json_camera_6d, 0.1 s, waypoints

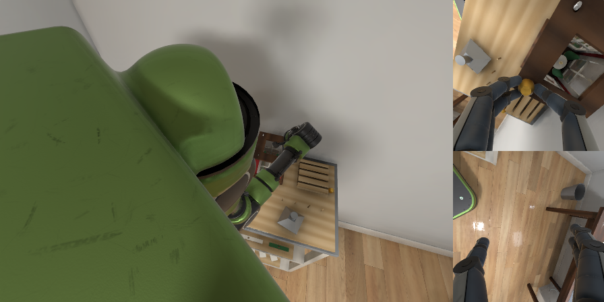R 405 717 578, 43 51 75, 90 -28 -33, 126, tips 0 -75 146, 12 74 147, -12 74 147. L 269 32 944, 0 62 78, -15 -78 61, 17, tips 0 16 145, 12 -19 147, -12 -17 146. Base. Head 68 55. Camera 998, 0 -58 -82
{"right": {"position": [0.405, 0.717, 0.578], "rotation": [-0.038, -0.815, 0.578, 0.903, -0.275, -0.329], "gripper": 0.126, "thumb": [0.000, -0.075, 0.146], "index": [0.012, 0.074, 0.147], "middle": [-0.012, 0.074, 0.147]}, "left": {"position": [0.269, 0.032, 0.944], "rotation": [-0.989, 0.117, -0.090, -0.148, -0.776, 0.613], "gripper": 0.017, "thumb": [0.000, 0.016, 0.145], "index": [0.012, -0.019, 0.147], "middle": [-0.012, -0.017, 0.146]}, "base": [0.000, 0.000, 0.000], "head": [1.181, 0.952]}

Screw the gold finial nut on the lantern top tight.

{"right": {"position": [0.405, 0.717, 0.578], "rotation": [-0.038, -0.815, 0.578, 0.903, -0.275, -0.329], "gripper": 0.126, "thumb": [0.000, -0.075, 0.146], "index": [0.012, 0.074, 0.147], "middle": [-0.012, 0.074, 0.147]}, "left": {"position": [0.270, 0.031, 0.943], "rotation": [-0.911, -0.335, 0.239, 0.411, -0.724, 0.554], "gripper": 0.003, "thumb": [0.000, 0.010, 0.143], "index": [0.012, -0.013, 0.145], "middle": [-0.012, -0.012, 0.145]}, "base": [0.000, 0.000, 0.000], "head": [1.176, 0.953]}
